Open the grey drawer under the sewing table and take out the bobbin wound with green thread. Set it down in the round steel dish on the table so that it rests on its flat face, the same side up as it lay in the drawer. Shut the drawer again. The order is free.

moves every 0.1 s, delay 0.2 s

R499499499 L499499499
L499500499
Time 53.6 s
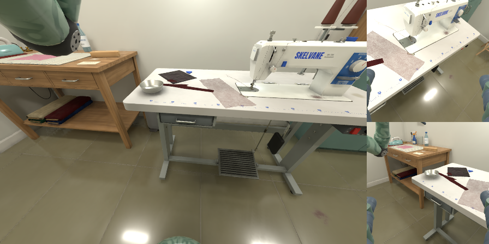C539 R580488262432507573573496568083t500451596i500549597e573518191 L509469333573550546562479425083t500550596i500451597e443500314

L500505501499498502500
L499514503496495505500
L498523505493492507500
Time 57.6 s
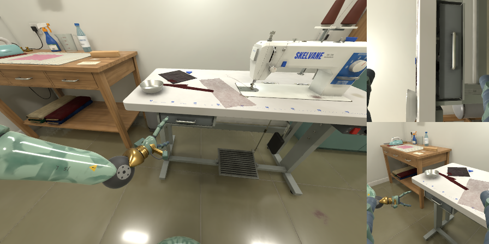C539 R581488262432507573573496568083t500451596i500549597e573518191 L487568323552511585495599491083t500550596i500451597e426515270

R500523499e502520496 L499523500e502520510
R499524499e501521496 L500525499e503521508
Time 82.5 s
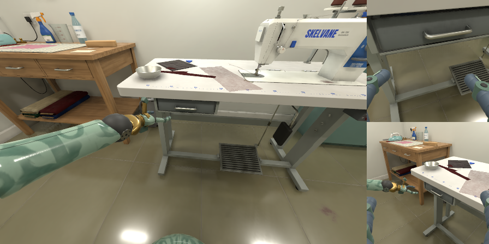C539 R580490266432507573573497568083t500450596i500549597e576519192 L479565343541538583590500456062t500536596i500463597e437524254

hold
hold
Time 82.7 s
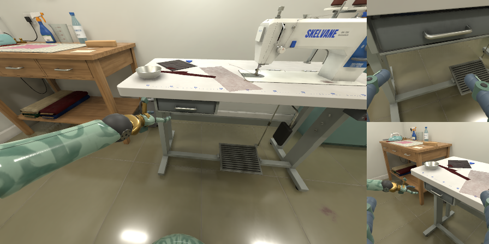C539 R580490266432507573573497568083t500450596i500549597e576519192 L479565343541538583590500456062t500536596i500463597e437524254

hold
hold
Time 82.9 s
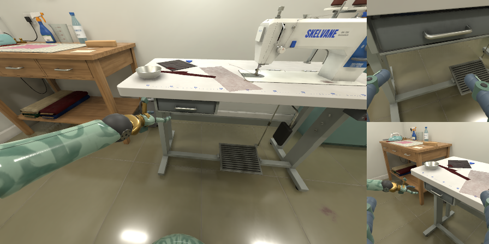C539 R580490266432507573573497568083t500450596i500549597e576519192 L479565343541538583590500456062t500536596i500463597e437524254

done
